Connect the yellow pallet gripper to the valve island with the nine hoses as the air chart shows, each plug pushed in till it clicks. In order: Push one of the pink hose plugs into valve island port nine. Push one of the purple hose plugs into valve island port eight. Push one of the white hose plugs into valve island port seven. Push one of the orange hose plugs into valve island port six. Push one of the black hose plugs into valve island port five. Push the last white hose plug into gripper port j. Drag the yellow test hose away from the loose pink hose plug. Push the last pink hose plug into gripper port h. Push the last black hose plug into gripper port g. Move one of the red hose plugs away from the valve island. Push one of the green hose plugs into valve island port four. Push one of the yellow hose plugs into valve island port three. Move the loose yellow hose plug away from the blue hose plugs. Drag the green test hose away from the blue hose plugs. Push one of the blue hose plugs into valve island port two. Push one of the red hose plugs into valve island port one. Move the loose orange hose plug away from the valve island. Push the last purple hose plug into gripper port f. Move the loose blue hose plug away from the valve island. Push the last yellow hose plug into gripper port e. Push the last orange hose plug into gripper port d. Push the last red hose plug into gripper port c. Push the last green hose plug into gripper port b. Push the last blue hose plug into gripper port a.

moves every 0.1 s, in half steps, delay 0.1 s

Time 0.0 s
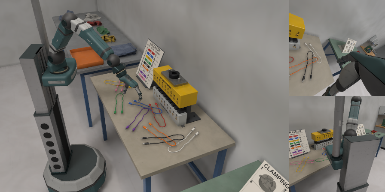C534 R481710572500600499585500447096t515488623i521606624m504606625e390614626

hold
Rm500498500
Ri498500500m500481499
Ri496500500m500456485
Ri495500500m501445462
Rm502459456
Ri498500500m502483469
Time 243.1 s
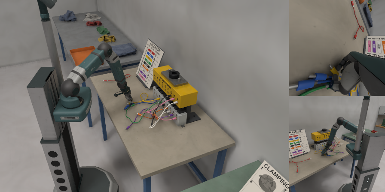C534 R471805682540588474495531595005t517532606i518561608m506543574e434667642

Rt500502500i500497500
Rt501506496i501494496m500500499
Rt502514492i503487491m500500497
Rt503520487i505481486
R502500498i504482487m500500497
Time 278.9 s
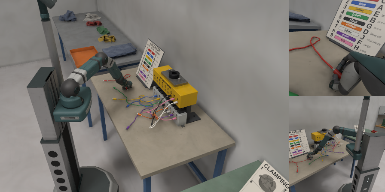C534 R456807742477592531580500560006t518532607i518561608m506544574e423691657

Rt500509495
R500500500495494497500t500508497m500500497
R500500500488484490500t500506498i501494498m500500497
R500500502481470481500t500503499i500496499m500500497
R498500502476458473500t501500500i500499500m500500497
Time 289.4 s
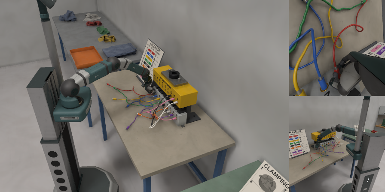C534 R518795701565573480456558568001t521535605i519558607m506545563e446693641

R513496506
R507496503
R502496502
R500498500
hold
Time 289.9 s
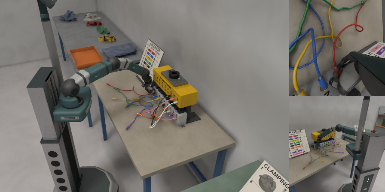C534 R518795701566573481456558569001t521535605i519558607m506545563e445691641

R502498500
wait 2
Rt500510495i502489494
Rt501500500i500499500
Rt500498500i499502500
Rt500496501i499503499
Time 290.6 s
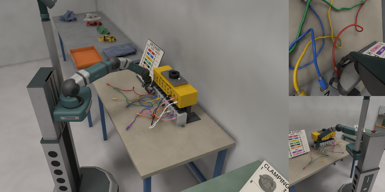C534 R517794701566573481456558569003t521534605i519559608m506545563e445691641

Rt498491501i499509499m500499503
Rt497491501i499510500m500499506
Rt497495500i499506500
Rt498499500m500500506
R492492501m500500505
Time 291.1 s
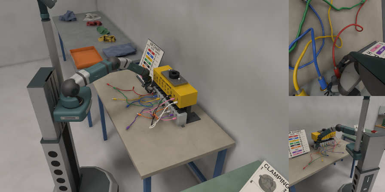C534 R518794701566573481456558569017t518525606i518569607m506544568e445691641

R478478503500498500500t499501500m500499505
R462462500500496500500
R448450490500494500500
R443452470504504501500
R447460446509522503500
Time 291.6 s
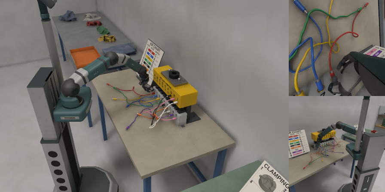C534 R509786700566573483455557568015t517526606i518569607m506543574e440674640

R455472420517540505500
R464484396523558506500
R468484384528568510500
R469474379530570510500
R471464379532570509500
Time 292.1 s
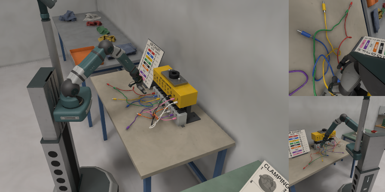C534 R497780675551581471490539591015t517526606i518569607m506543574e437652627

R471462381532570509500
R475492393528562510500
R483542414521548507500
R491572441515534504500
R496570462510522502500
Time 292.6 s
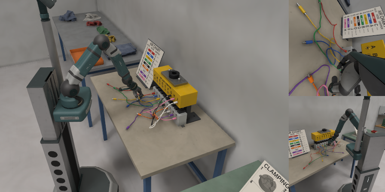C534 R489781649529591471539516591015t517526606i518569607m506543574e439647617

R496546476506512501500
R498520488
hold
hold
hold
